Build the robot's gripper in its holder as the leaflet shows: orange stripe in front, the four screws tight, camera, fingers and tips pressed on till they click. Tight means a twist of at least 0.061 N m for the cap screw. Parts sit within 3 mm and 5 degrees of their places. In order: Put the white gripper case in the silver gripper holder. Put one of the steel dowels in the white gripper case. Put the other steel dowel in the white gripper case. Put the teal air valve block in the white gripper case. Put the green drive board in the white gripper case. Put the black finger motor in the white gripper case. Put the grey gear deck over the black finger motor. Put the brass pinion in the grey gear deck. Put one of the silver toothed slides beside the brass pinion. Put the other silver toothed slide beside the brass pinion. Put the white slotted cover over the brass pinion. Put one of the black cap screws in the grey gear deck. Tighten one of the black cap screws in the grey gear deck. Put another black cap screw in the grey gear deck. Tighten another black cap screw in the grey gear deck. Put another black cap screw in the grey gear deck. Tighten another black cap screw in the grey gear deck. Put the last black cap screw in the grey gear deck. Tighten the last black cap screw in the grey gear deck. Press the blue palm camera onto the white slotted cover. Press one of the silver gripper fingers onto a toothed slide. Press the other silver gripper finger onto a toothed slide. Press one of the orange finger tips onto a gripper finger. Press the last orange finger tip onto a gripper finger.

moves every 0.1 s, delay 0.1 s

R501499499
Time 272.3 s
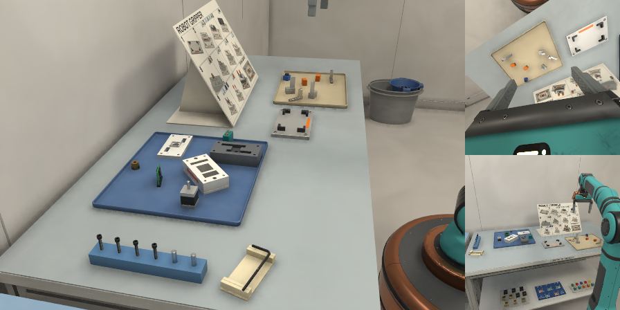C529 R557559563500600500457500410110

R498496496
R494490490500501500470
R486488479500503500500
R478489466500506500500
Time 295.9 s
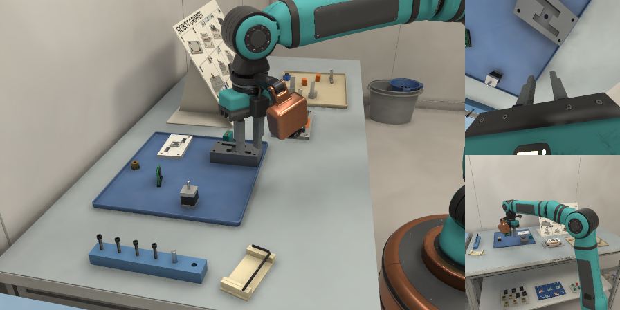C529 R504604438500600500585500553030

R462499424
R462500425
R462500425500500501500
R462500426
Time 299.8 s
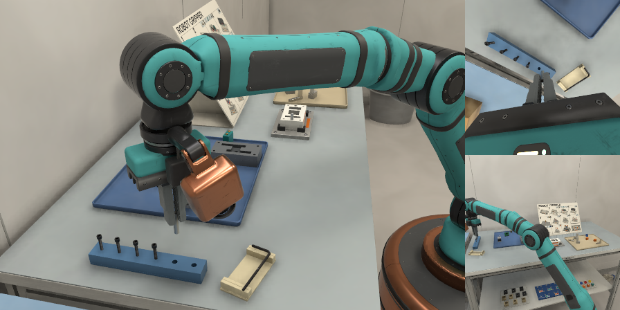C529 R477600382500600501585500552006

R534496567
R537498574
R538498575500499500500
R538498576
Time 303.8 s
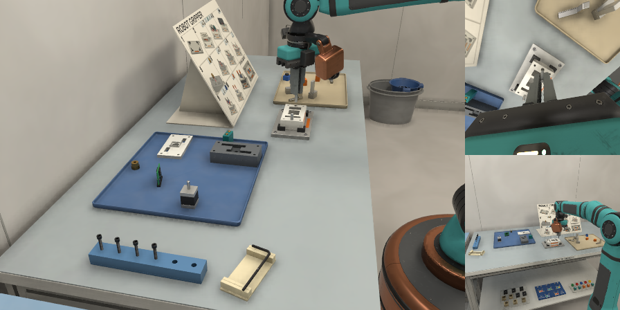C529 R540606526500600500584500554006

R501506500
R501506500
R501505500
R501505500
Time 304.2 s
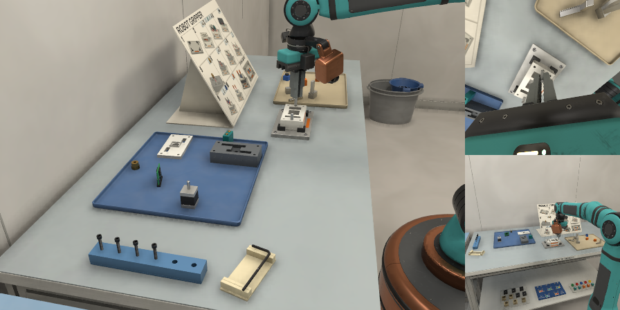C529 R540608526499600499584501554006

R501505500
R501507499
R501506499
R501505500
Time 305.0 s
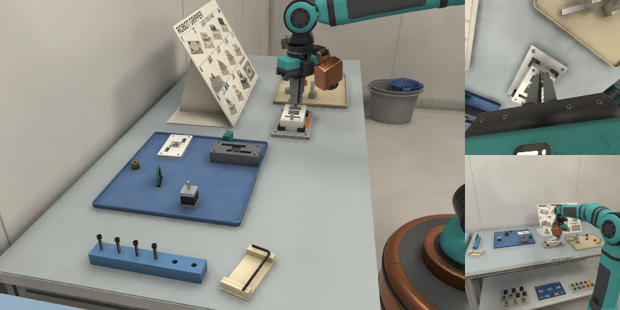C529 R540613526499600500584501554006

hold
hold
R501500500
hold
hold
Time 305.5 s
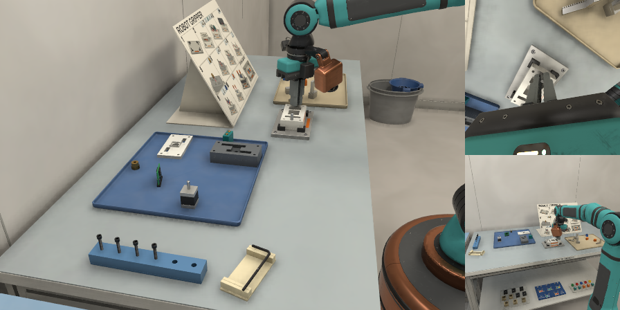C529 R540614526499600500584501554006

R501500500500500500515
R501500500500500500510
hold
hold
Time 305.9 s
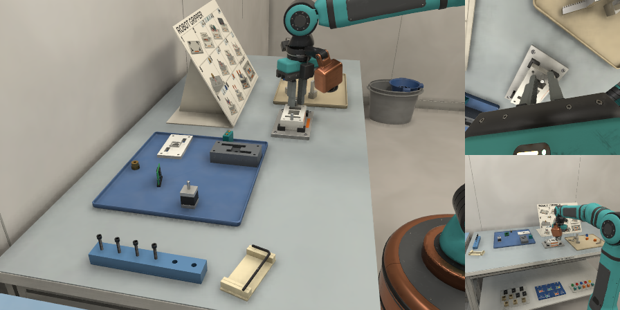C529 R540614526499600500584501554016

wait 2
R501496500
R501490499
R499482498
R497473496500498500500
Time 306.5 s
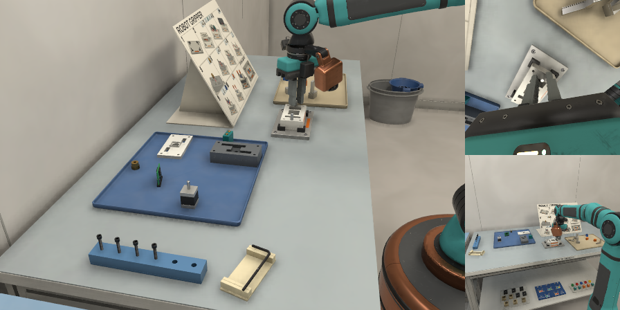C529 R540613526499600500584501554016

R489473490500495500500
R478480481500490500500
R464490470500485500527
R451496460500480500500
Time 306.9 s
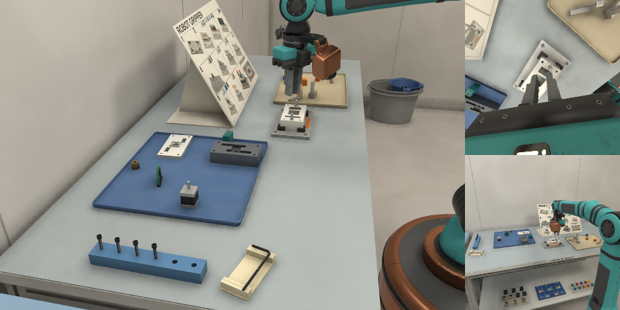C529 R535605522499600500580501560016

R443498452500477500500
R439499448500475500500
R438499447500474500500
R439499448500474501500
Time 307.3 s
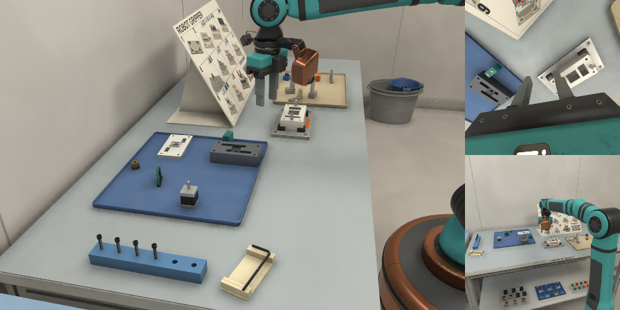C529 R516604505500600500561500580043

R445503453500477501500
R454510461500481501500
R467515473499486501500
R481515484499492501500
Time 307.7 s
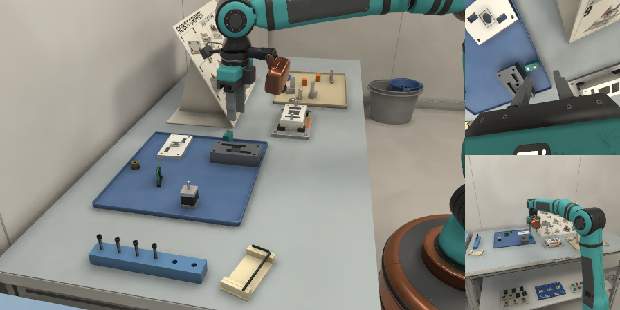C529 R497607488500600501537499593043

R492510493499496500500
R498505498
hold
R501499500500500501500
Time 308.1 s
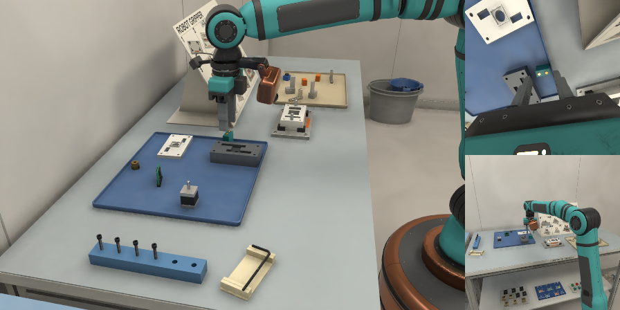C529 R494611485500600500532500595043

hold
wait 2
R501499501
hold
hold
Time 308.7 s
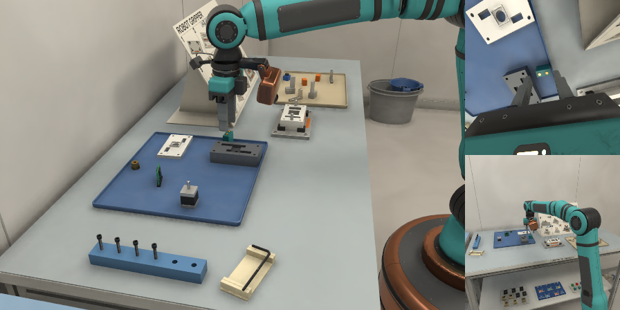C529 R494610485499600500532500595043

hold
R501499501
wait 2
R502501501500501500500
R503505500
R503511500500501499500
R502515500500501499500
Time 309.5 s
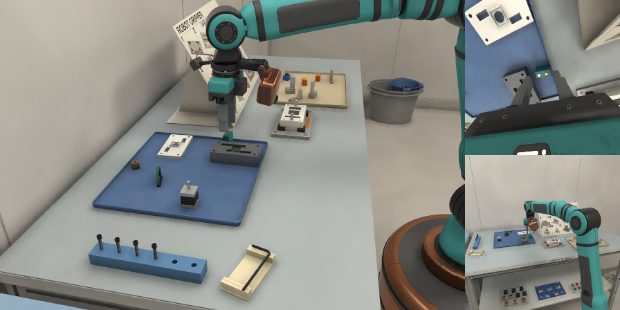C529 R494611485500600500533500595043

R501515501
R501511501
R502506500
R502501500500500501460
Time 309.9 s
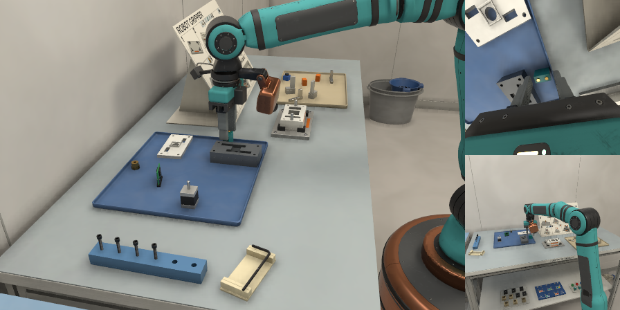C529 R494617485501600500533500594043

R502499500500500501460
R501498501500500500460
R501498500500500500490
R501499500500500500490
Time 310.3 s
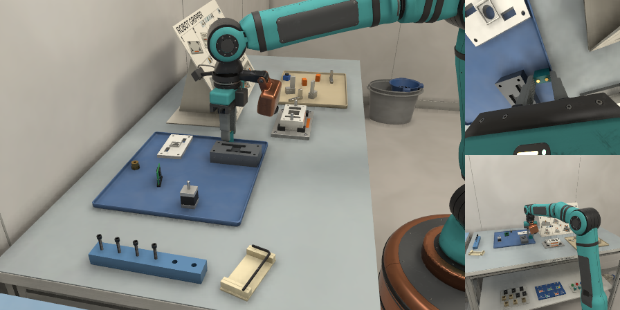C529 R494618485500600500533500594031

R501498500500500500490
hold
hold
hold
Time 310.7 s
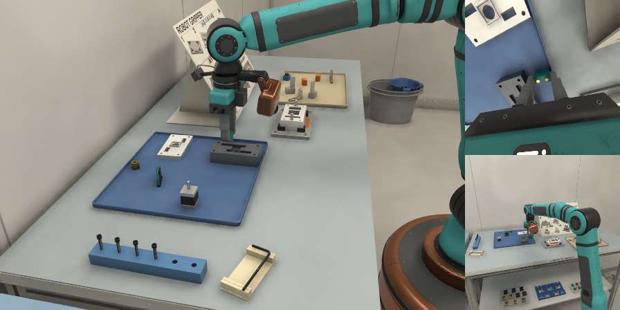C529 R494618485500600500533500594031

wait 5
R502498500
hold
hold
R501493500
R502485501500501500500
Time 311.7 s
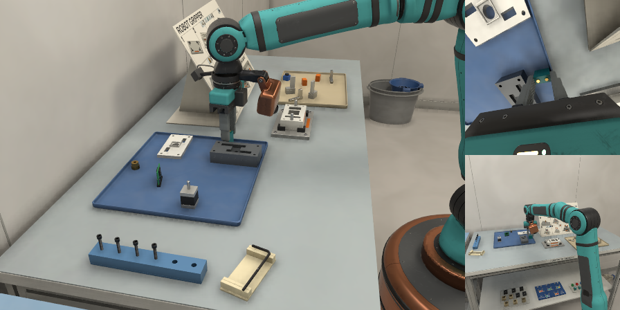C529 R494617485501600500533500594031

R506471504500504500500
R513459509500510501500
R525447518500521501500
R537442527500532500500
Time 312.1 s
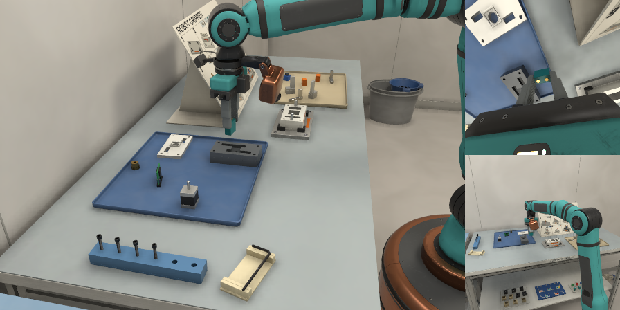C529 R496608487500600500540500592031

R550447537500543500500
R558459543500551500500
R564476547500556500500
R565491548500556500500
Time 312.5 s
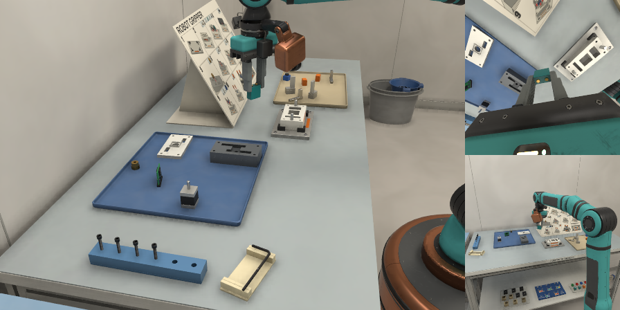C529 R513591500500600500581500559031

R562507546500554499500
R556518542500549499500
R544528533500539500500
R533531524501528500500
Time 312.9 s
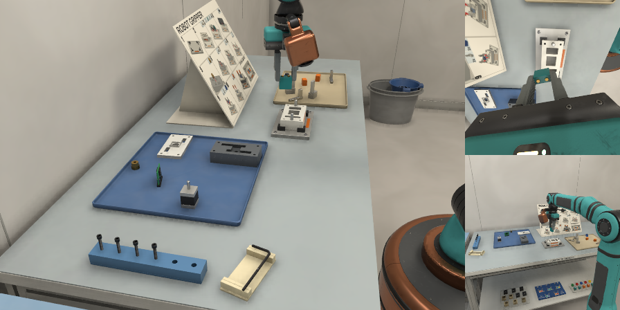C529 R533594517500600499600500498031

R519527513501516500500
R509519506
R503509501500502500500
hold
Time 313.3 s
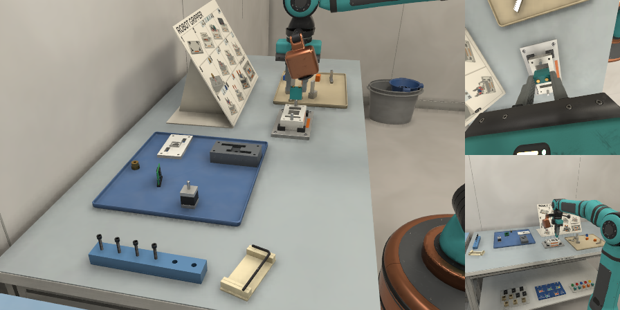C529 R539603522500600500598500479031

hold
R501499500
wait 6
R501500499
R500502500
R500504500
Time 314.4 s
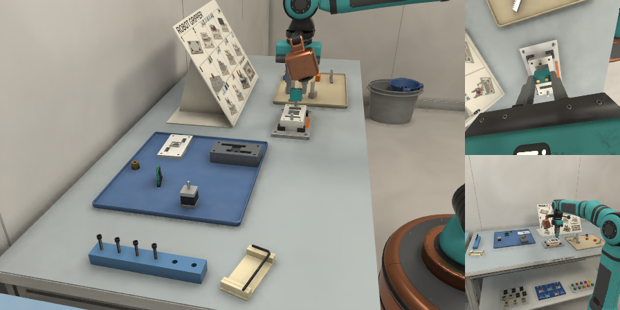C529 R539603522500600500598500479031

R500505500
R501505500
R501505500
R501505500
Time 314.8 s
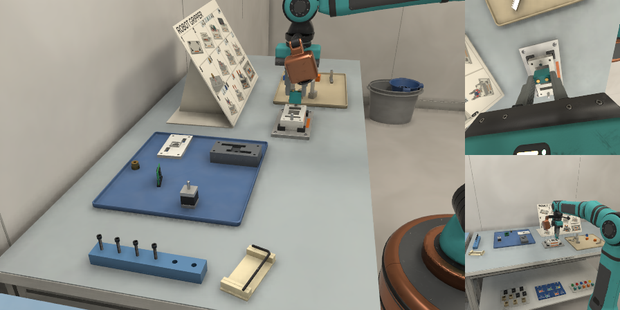C529 R539605522500600500598500479031

R501506500
R501506500
R501505500
R501505500
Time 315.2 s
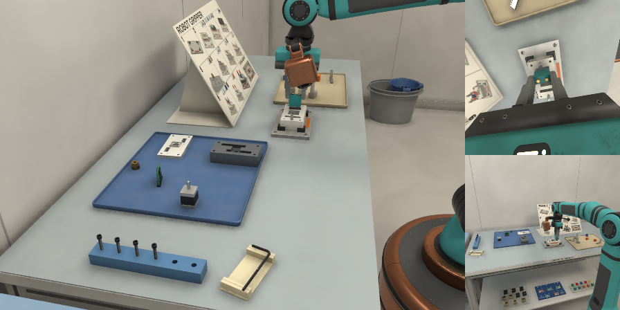C529 R539608522500600500598500479031

R501505500
R501505500
R501505500
R501505500
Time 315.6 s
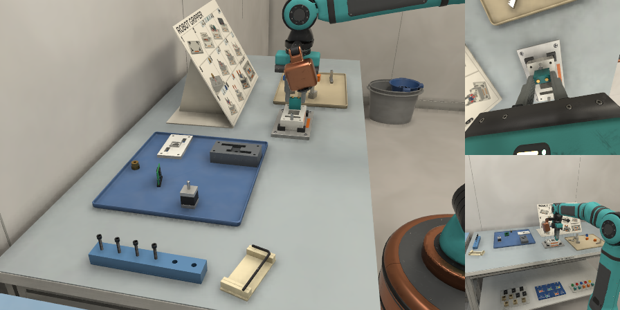C529 R539610522500600500598500479031

R501505500
R501505500
R501505500
R501505500
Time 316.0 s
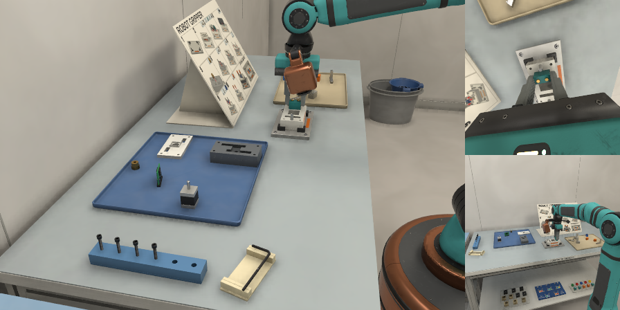C529 R539612522500600500598500479031

R501505500
R501504500
hold
hold
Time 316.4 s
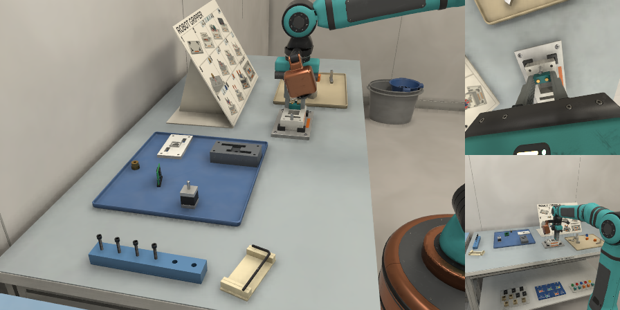C529 R539614522500600500598500479031

hold
R501499500500501500515
R501499500500501500509
hold
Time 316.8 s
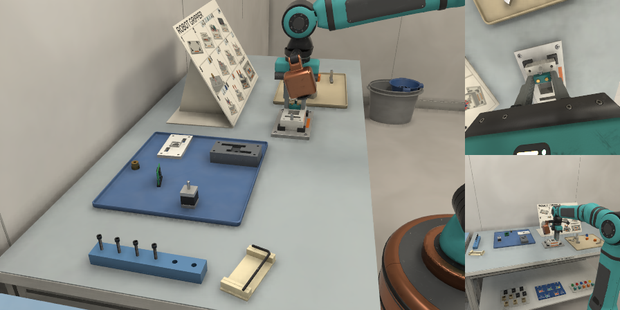C529 R539615522500600500598500479034

hold
R501498500
R501493500
R501486499
R496475495500502500500
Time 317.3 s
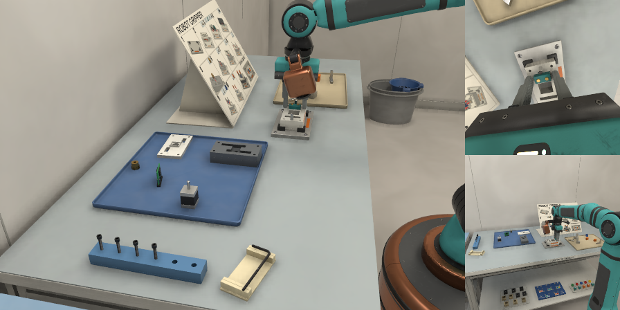C529 R539614522500600500598500478040

R490468489500505500500
R477470478500511500500
R465478467500516500522
R452489456500522500500
